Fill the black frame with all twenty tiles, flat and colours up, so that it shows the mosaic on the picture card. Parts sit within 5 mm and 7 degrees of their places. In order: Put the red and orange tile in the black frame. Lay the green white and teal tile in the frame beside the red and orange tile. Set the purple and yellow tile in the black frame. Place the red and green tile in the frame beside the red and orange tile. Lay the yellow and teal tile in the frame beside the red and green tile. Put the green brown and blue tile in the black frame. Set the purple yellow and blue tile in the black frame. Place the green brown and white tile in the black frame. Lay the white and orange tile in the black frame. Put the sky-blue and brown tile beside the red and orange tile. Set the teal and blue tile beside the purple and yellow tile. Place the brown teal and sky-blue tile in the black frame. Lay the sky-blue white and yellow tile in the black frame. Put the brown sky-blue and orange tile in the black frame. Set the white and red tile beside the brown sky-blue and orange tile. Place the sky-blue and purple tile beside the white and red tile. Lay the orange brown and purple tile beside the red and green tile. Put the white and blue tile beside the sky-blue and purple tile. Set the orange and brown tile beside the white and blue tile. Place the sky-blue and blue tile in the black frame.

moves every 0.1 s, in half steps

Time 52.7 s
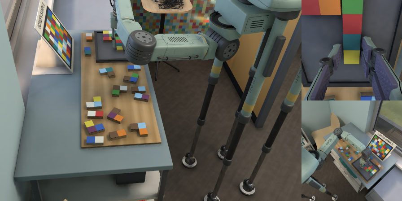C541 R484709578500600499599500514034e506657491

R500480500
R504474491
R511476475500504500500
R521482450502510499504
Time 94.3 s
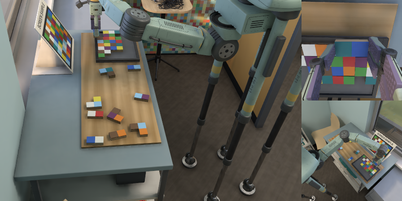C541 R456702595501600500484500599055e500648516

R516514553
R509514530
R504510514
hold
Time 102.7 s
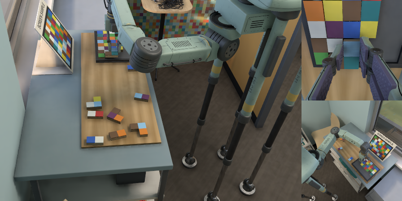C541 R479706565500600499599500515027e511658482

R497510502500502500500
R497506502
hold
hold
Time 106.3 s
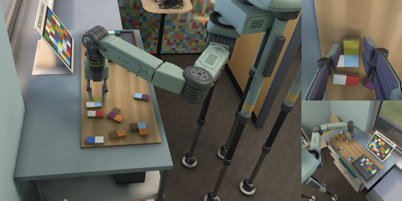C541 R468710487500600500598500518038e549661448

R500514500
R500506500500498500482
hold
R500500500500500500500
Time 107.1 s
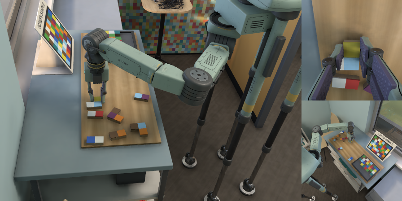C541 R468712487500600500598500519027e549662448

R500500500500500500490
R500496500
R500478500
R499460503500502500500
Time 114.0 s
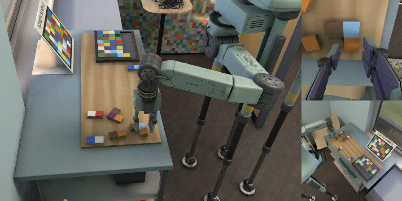C541 R513707447500600500598500518038e603658442

R500500500500498500500
R500502500
R498510501500500500500
R499520503
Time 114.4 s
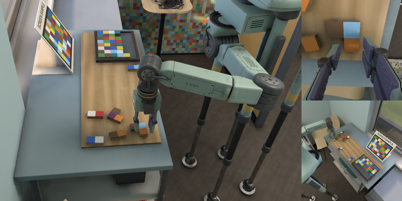C541 R513708447500600500598500519038e603658442

R499524503
R500520500
R500512500
R500506500500500500482
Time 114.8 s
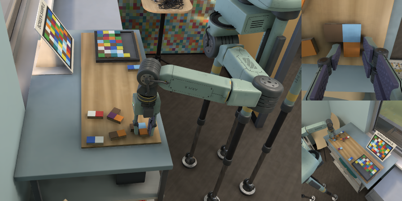C541 R513712447500600500598500518038e603660442

hold
hold
hold
hold
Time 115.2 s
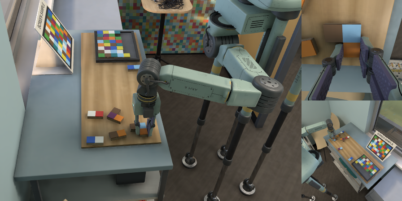C541 R513712447500600500598500518027e603660442

hold
R500496500
R500478500500500500490
R499460503
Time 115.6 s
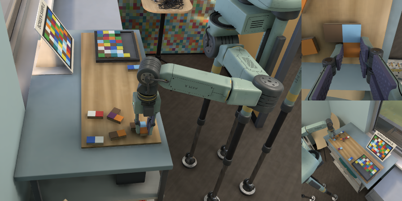C541 R513709447500600500598500519027e603659442

R498454515500494500500
R497460537500488500500
R492472568500478500500
R488482596500468500500
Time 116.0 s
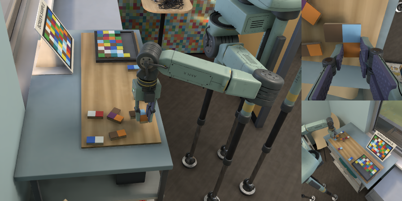C541 R512702457500600499595500530027e601654443

R487494613502460499500
R486498620502458499500
R486500623502458499500
R486500628501458502500
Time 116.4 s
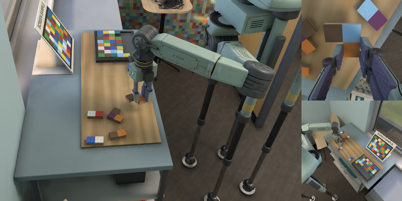C541 R509701482501600499583500556027e592647443

R486500628501456502500
R486500628503456501500e418464515
R485500626503456501500e402490512
R484502624503458501500e395496516
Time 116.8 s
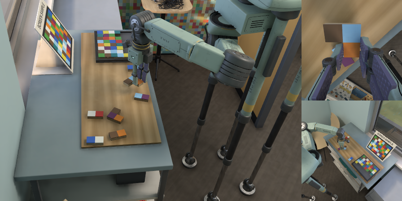C541 R507701508500600499562500579027e575640446

R484502624503458501500e385506523
R484500624502458499500e382496536
R485500626500456500500e374504546
R486498628500456500500e377494560
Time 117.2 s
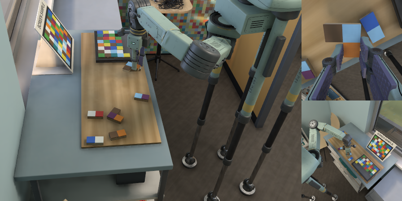C541 R504701533501600499536500593027e551640453

R486498623501456502500e382506567
R484500624501456502500e388504577
R484502624503456501500e390516585
R486504623503458501500e404504593
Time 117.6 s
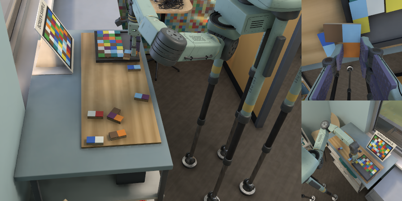C541 R501701559501600500506500600027e527640469

R487506610501462502500
R490512588501470502500e444500574
R493512558501478502500e459520548
R496514535503486501500e472528527
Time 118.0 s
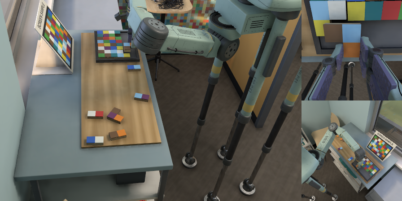C541 R499704575500600500486500599027e514641485

R498508515e487516510
hold
hold
hold
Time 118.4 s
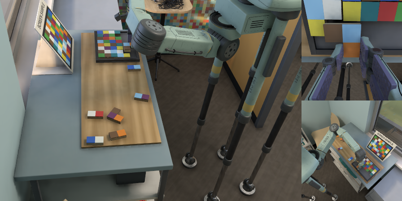C541 R499705576500600501485499599027e512643487

R499504498
R499508498
R499512498
R500512500
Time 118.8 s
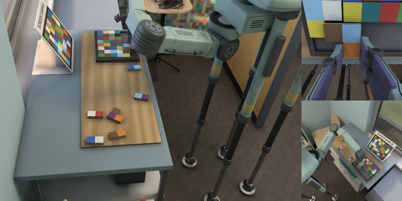C541 R499706576500600500485500599027e512644486

R499510498
R497510499
R497512499
R500514500
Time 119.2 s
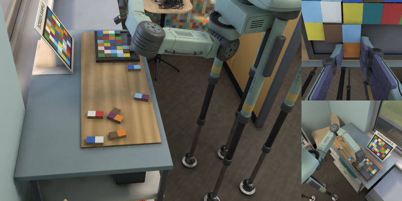C541 R499709576500600501485500599027e512645486

hold
hold
hold
R500500500500500500510
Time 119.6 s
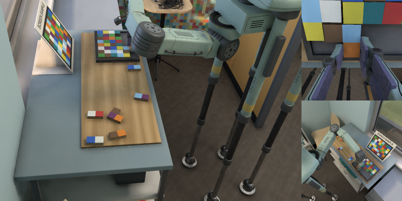C541 R499709576500600501485499599027e512645486

R500500500500500500507
hold
hold
R500494500
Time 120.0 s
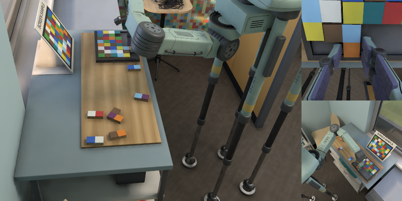C541 R499709576500600501485499599034e512645486

R500482500
R497474490
R493474476500502500500
R487480452500502500504
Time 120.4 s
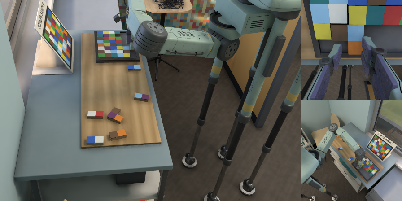C541 R498705574500600501486499599034e513644484

R480488421
R473494397500502500500
R468498386500504500500e562526418
R469500383
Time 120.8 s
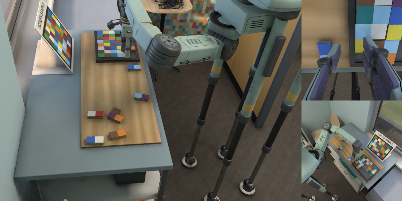C541 R492703552500600501488499599038e524646470

R468500381497504499500
R467500380497504499500
R469500383
R470500380500502500500
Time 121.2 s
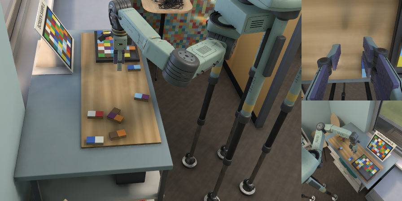C541 R486703528501600501490499599038e538651457

R469500383498504501500
R468500381
R469500383498504501500
R469500383e539518479
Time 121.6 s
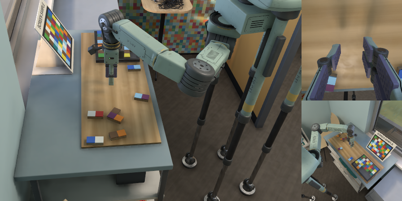C541 R479703504500600501493499600038e549654449

R466500382498502501500
R468502381497502499500
R469502383498504501500
R472504391498504501500
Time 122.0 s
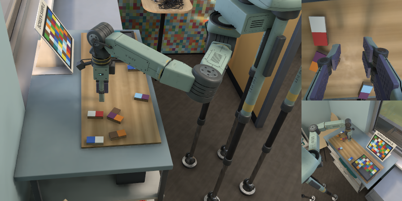C541 R473704479500600501495499600038e555657446

R475510408
R479516431
R486516454
R493512476
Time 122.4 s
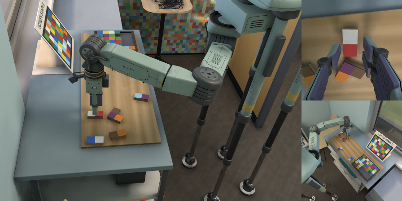C541 R469706466500600500495500600038e556658446

R498506492500502500500
hold
hold
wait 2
R498510501
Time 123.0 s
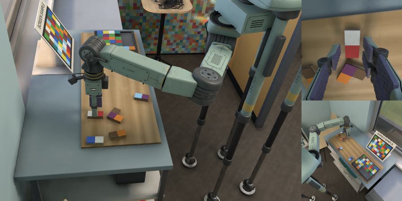C541 R469707466500600500496500600038e556659446

R499520503
R501522502
R500516500
R500510500
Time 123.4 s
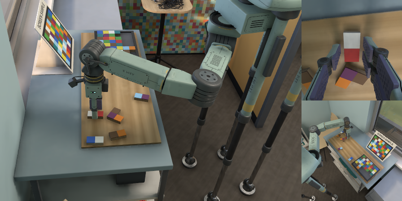C541 R469711466500600500496500600038e556660446

R500506500500500500482
hold
hold
hold
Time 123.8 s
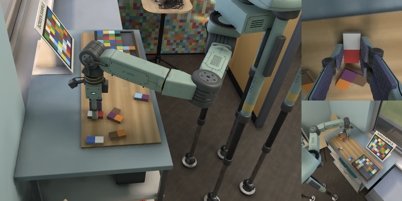C541 R469711466500600500496500600027e556661446

hold
hold
R500496500
R500478500500500500490
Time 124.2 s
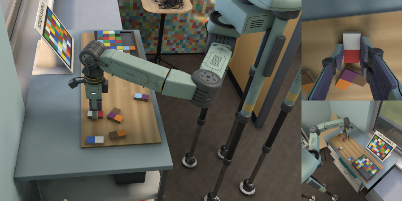C541 R469711466500600500496500600027e556661446

R500460504
R503454517
R507460535500498500500
R515472568
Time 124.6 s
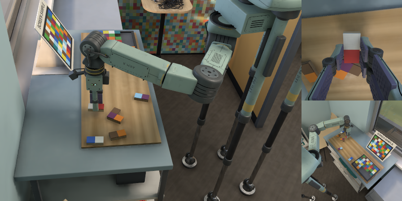C541 R470703470500600500496500600027e556656446

R520482595500498500500e485494507
R525492618500498500500
R526500624500496500500
R527500629
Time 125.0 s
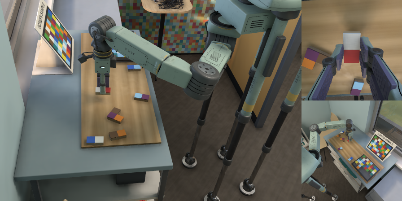C541 R475701492500600499494501600027e552655448

R526500624502496499500
R527500626
R527500626502496499500
R528500628
